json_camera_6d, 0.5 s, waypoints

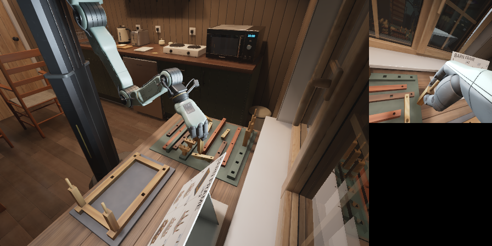R 65 54 727, 19 77 61, 46 48 -75, 5, tips 20 39 148, 22 72 150, 8 54 76, -13 45 70. Base. Camera 594, -2 -82 -57
{"arm": {"position": [0.065, 0.054, 0.727], "rotation": [0.870, -0.419, 0.261, 0.456, 0.478, -0.751], "gripper": 0.005, "thumb": [0.020, 0.039, 0.148], "index": [0.022, 0.072, 0.150], "middle": [0.008, 0.054, 0.076], "ring": [-0.013, 0.045, 0.070]}, "base": [0.000, 0.000, 0.000]}

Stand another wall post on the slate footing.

{"arm": {"position": [-0.127, 0.079, 0.691], "rotation": [0.977, -0.094, -0.189, -0.105, 0.558, -0.823], "gripper": 0.000, "thumb": [0.022, 0.057, 0.142], "index": [0.025, 0.053, 0.143], "middle": [0.008, 0.054, 0.076], "ring": [-0.013, 0.046, 0.070]}, "base": [0.000, 0.000, 0.000]}
